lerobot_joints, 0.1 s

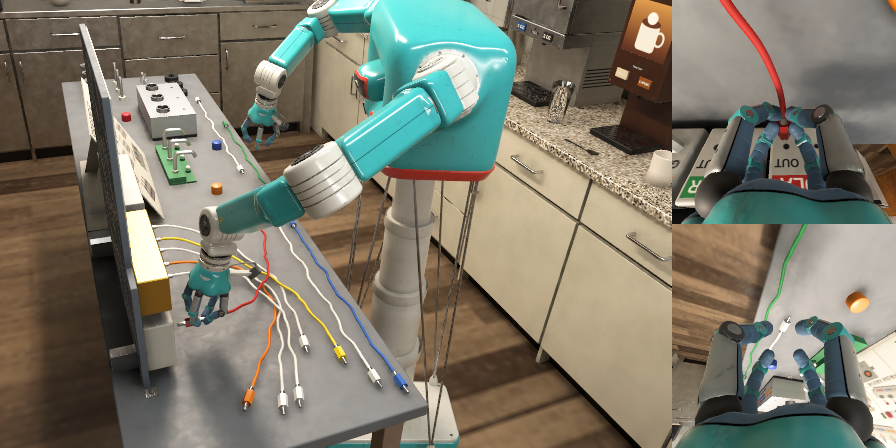R joints 49 67 -76 113 54 -73 66, 400 -354 132, 16 -17 -97, 99 -2 17, 37, tips 0 -25 123, 26 0 123, 0 25 123, -25 0 123. L joints 59 58 -93 89 61 -50 34, 472 359 66, 21 9 -97, -89 42 -15, 13, tips 0 10 121, 11 0 121, 0 -16 122, -16 0 122. Torso joints 639. Base. Camera 307 1314 881, -8 -85 -52, -100 5 6
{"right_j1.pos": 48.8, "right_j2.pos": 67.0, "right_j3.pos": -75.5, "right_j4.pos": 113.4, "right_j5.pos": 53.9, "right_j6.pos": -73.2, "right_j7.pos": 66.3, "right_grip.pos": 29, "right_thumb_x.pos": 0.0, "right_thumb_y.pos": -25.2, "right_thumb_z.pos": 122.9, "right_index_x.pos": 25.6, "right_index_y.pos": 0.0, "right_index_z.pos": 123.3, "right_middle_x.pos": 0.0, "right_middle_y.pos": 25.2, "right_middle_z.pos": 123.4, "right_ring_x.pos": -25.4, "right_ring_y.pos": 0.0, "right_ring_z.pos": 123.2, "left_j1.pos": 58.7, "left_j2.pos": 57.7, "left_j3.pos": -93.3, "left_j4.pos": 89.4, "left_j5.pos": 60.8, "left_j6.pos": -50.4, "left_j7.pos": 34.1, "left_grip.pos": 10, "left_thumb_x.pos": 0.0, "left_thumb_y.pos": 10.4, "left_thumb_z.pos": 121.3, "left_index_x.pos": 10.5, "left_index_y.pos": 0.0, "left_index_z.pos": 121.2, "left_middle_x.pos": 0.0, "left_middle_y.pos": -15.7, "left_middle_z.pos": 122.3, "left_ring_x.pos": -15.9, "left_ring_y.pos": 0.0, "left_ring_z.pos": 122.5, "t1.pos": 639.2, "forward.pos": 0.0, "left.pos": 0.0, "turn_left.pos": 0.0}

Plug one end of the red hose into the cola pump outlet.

{"right_j1.pos": 48.8, "right_j2.pos": 67.0, "right_j3.pos": -75.5, "right_j4.pos": 113.5, "right_j5.pos": 53.9, "right_j6.pos": -73.2, "right_j7.pos": 66.3, "right_grip.pos": 29, "right_thumb_x.pos": 0.0, "right_thumb_y.pos": -25.2, "right_thumb_z.pos": 123.6, "right_index_x.pos": 25.5, "right_index_y.pos": 0.0, "right_index_z.pos": 123.4, "right_middle_x.pos": 0.0, "right_middle_y.pos": 24.8, "right_middle_z.pos": 123.3, "right_ring_x.pos": -25.3, "right_ring_y.pos": 0.0, "right_ring_z.pos": 123.3, "left_j1.pos": 59.2, "left_j2.pos": 57.7, "left_j3.pos": -93.2, "left_j4.pos": 87.4, "left_j5.pos": 63.7, "left_j6.pos": -49.9, "left_j7.pos": 30.2, "left_grip.pos": 0, "left_thumb_x.pos": 0.0, "left_thumb_y.pos": -4.9, "left_thumb_z.pos": 111.9, "left_index_x.pos": -11.6, "left_index_y.pos": 0.0, "left_index_z.pos": 106.0, "left_middle_x.pos": 0.0, "left_middle_y.pos": 10.3, "left_middle_z.pos": 105.3, "left_ring_x.pos": 10.1, "left_ring_y.pos": 0.0, "left_ring_z.pos": 106.3, "t1.pos": 639.2, "forward.pos": 0.0, "left.pos": 0.0, "turn_left.pos": 0.0}
